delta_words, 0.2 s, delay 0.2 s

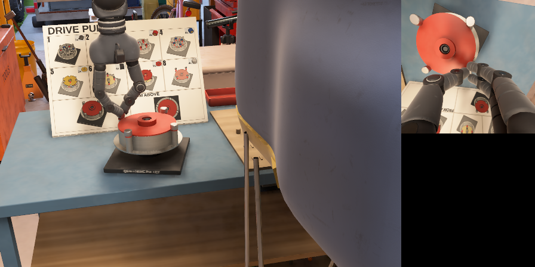R -198 413 1062, 1 100 0, -96 1 -27, 0, tips 0 -8 175, 15 6 177, -15 10 178. Camera 534, -1 42 91, 100 2 0

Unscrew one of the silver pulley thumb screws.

R right 3 down 2 away 2 tipnear 1 ccw 47t500508497i500496498m500492497
